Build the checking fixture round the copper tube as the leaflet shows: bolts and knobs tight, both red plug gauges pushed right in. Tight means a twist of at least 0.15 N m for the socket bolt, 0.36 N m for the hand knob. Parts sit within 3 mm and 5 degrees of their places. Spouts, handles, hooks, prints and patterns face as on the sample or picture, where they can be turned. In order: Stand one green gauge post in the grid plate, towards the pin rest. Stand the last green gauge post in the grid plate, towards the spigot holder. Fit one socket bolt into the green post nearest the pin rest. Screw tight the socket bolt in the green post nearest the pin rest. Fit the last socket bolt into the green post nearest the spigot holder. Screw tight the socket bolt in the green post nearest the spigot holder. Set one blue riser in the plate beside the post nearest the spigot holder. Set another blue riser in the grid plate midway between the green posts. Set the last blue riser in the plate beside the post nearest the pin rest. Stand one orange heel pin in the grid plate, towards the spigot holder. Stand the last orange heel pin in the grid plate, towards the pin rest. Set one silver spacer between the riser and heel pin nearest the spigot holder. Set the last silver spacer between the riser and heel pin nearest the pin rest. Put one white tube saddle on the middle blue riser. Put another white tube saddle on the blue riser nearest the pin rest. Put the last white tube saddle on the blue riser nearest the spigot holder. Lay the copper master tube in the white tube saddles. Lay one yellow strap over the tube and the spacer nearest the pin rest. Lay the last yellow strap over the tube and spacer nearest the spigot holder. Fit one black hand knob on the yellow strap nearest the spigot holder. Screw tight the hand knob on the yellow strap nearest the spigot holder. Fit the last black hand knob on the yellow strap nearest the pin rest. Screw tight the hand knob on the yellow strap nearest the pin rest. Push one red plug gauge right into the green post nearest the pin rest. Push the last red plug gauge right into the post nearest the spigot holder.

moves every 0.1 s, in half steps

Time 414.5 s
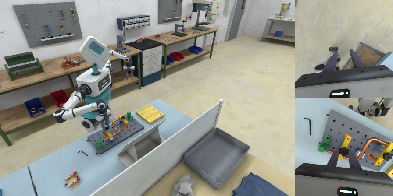C534 R407753509501600500557500582035e336695487 L441743720500600500599500485050e372661746

R501518498
R502516499500500500500
R501518502
R500516500
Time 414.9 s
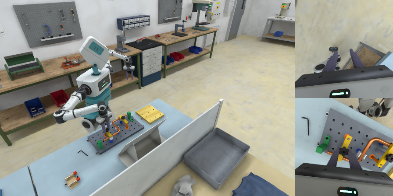C534 R408758508500600500557500582035e336697487 L441743720500600500599500485050e372662746

R500510500
R500506500
hold
hold
R500504500500546500500
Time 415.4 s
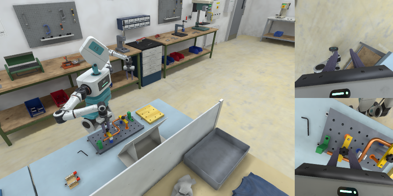C534 R408758508500600500557500582035e336697487 L441743720500600500599500485050e372662746

R500502500500592500500
R501502502500606500500
R501502502500608500500
R501502502500608500500
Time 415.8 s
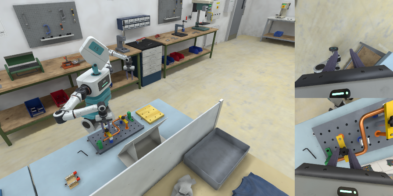C534 R408758508500600500599500513035e336697487 L441743719500600500599500485050e372662746

R501502502500608500500
R502502501500610500500
R502502501500610500500
R502502501500608500500
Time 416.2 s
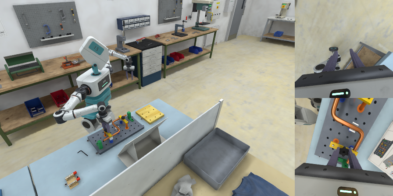C534 R407758508500600500583500444035e336697487 L441743720500600500599500485050e372662746

R502502501500608500500
R502502501500608500500
R502502501500608500500
R504502501500610500500e504494499 Le500502500
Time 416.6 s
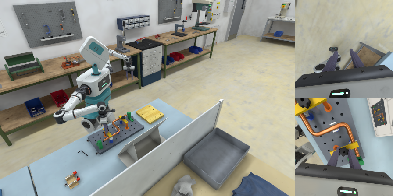C534 R407758508500600500506500400035e336697487 L441743720500600500599500485050e372662746

R504502501500610500500
R504502501500608500500
R504502501500608500500
R504502499500608500500
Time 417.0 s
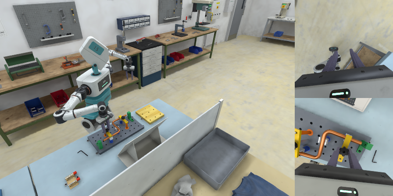C534 R407758509500600500432500427035e336697487 L441743720500600500599500485050e372662746

R504502499500608500500
R504502499500610500500
R504502499500610500500
R504502499500608500500
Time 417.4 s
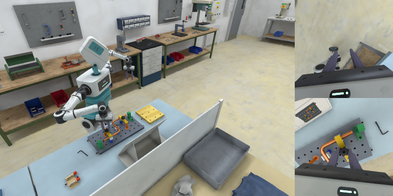C534 R408758509500600500400500500035e336697487 L441743720500600500599500485050e372662746

R504502499500608500500
R504502499500610500500
R502502499500602500500
R502502499500564500500
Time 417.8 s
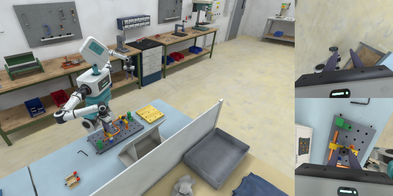C534 R408758509500600500423499564035e336697487 L441743720500600500599500485050e372662746

hold
hold
hold
R502502499500500500511
hold
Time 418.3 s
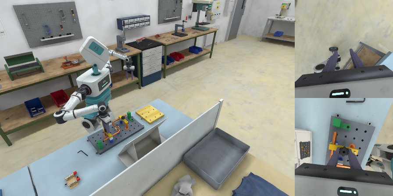C534 R408758509500600500430499571036e336697487 L441743720500600500599500485050e372662746

hold
hold
R500500500500474500500
R500498500500428500500
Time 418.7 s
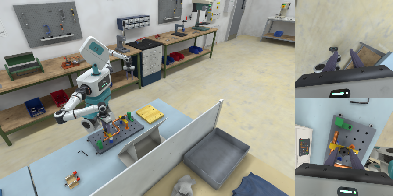C534 R408758508500600500425499566046e336697487 L441743720500600500599500485050e372662746

R500498500500396500500
R500500500500386500500e498494499
R500500500500386500500
R500498500500386500500
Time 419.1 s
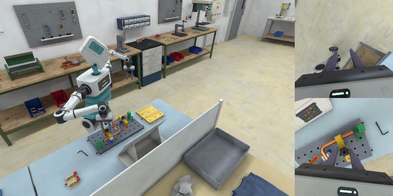C534 R408758508499600500402499479046e337697487 L441743720500600500599500485050e372661746

R500500500502384499500
R500500500502384499500
R500498500500386500500
R500498500499386498500
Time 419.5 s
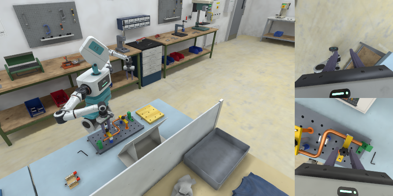C534 R408758508500600500453500412046e337697487 L441743720500600500599500485050e372661746

R500500500500384500500
R500500500500384500500
R500500500500386500500
R500500500500386500500
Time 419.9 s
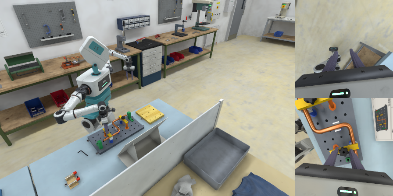C534 R408758509500600500538500407046e336697487 L441743720500600500599500485050e372661746

R500500500500386500500
R500500500502384499500
R500500500502384499500
R500500500500386500500e500494500 Le499500498
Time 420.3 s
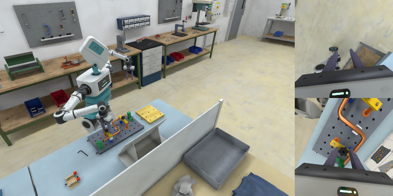C534 R408758509500600501595500470046e336698487 L441743720500600500599500485050e372661746

R500500500500386500500
R500500500500384500500
R500500500500384500500
R500500500500386500500
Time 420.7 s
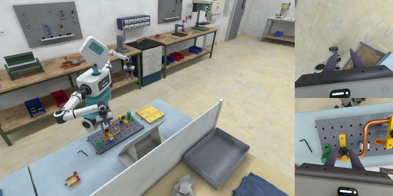C534 R408758508500600500584500554046e336697487 L441743720500600500599500485050e372661746

R500500500500386500500
R500500500500384500500
R500500500500410500460
R500500500500458500460
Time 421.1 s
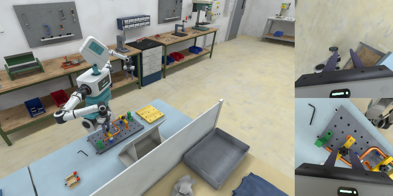C534 R408758509500600501528499596046e336697487 L441743720500600500599500485050e372661746

R500500500500490500460
hold
R500500500500500500490
R500500500500500500490
R500500500500526500490
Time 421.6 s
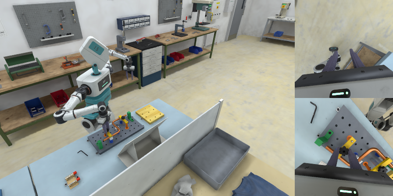C534 R408758508500600501527499596036e336697487 L441743720500600500599500485050e372661746

R500500500500574500500
R500500500500604500500
R500500500500614500500
R501500502500616500500
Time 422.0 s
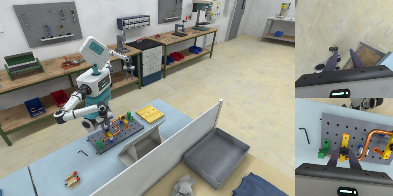C534 R408758508500600500582500558036e336697487 L441743719500600500599500485050e372661746

R501500502500614500500e504496499
R501500502500614500500
R501500502501616502500
R503500503501616502500
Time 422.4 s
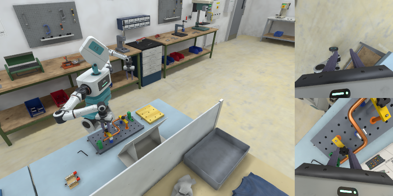C534 R407758508500600500597500474036e335697487 L441743719500600500599500485050e372661746

R503502503501614502500
R503502503500614500500
R504502501500616500500
R504502501500616500500
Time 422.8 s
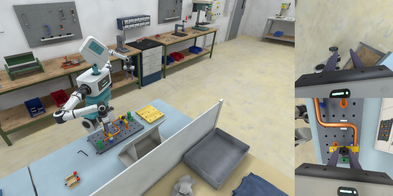C534 R407758508500600500552500415036e336697487 L441743719500600500599500485050e372661746

R504502501500614500500
R504502501500614500500
R506502500500616500500e504494499 Le499500498
R506502498500616500500
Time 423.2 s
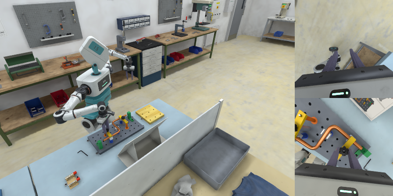C534 R407758509500600500458500409036e336697487 L441743720500600500599500485050e372661746

R506502498500616500500
R506502498500616500500
R505502496500616500500
R503502497500616500500
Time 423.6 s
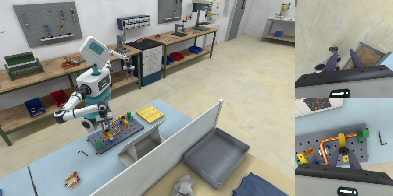C534 R407758509500600500404500474036e336697487 L441743720500600500599500485050e372661746

R503502497500616500500
R503502497500614500500
R503502497500614500500
R501502498500590500500
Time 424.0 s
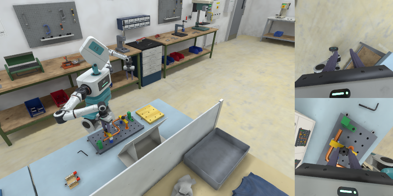C534 R408758509500600500412500547036e336697487 L441743720500600500599500485050e372661746

R501502498500544500500
hold
hold
R501500498500500500510
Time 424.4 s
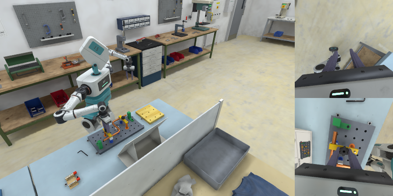C534 R408758509500600500430500571036e336697487 L441743720500600500599500485050e372661746

hold
hold
hold
R500500500500492500500
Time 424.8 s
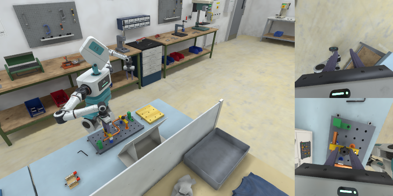C534 R408758508500600500430500572046e336697487 L441743719500600500599500485050e372661746

R498500501500452500500
R498500501500408500500
R500502500500388500500
R500502500500384500500
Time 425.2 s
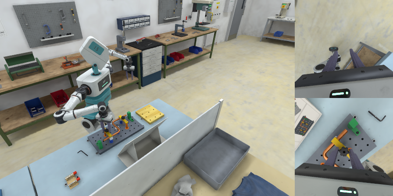C534 R408758508500600500401500511046e336697487 L441743720500600500599500485050e372661746

R500500500500384500500
R500498500500386500500
R500500500500386500500e498492501 Le500502500
R500500500500384500500
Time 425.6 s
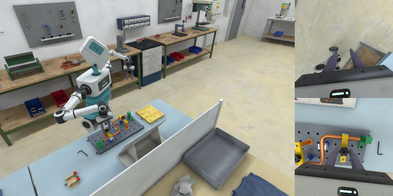C534 R408758508500600500427500431046e336697487 L441743720500600500599500485050e372661746

R502498499501384498500
R500502500502386499500
R500502500500386500500
R500500500500384500500
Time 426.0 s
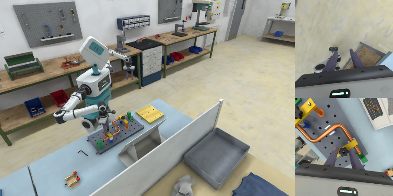C534 R408758508500600500495500400046e336697487 L441743720500600500599500485050e372661746

R500500500500384500500
R500500500500386500500
R500500500500386500500
R500500500500384500500
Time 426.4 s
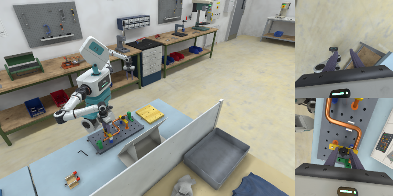C534 R408758508500600500580500441046e336697487 L441743720500600500599500485050e372661746

R500500500500384500500
R500500500500386500500
R500500500500386500500
R500500500500384500500
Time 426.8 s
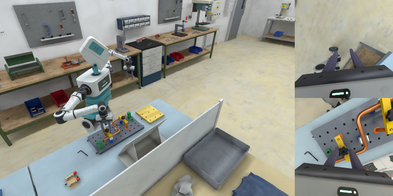C534 R408758508500600500597500524046e336697487 L441743720500600500599500485050e372661746

R500500500500384500500
R500500500500386500500e499494498
R500500500500386500500 Le501504502
R500500500500394500460
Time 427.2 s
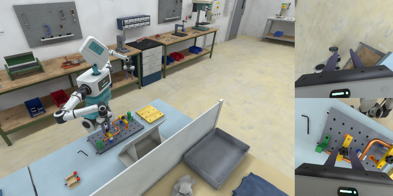C534 R408758509500600500545500589046e336697487 L441743720500600500599500485050e372661746

R500500500500434500460
R500500500500476500460
hold
R500500500500500500464
hold
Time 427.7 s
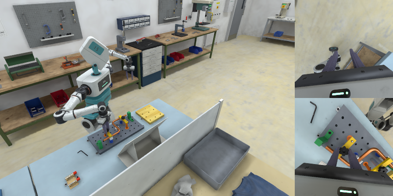C534 R408758508500600500527500596036e336697487 L441743720500600500599500485050e372662746

R500500500500508500500
R500500500500548500500
R500500500500592500500
R500500500500612500500
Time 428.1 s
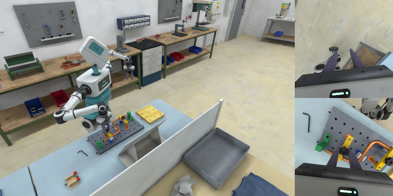C534 R408758508500600500559500581036e336697487 L441743719500600500599500485050e372662746

R501500502500614500500
R501500502500614500500e502494499
R501500502500616500500
R501500502500616500500
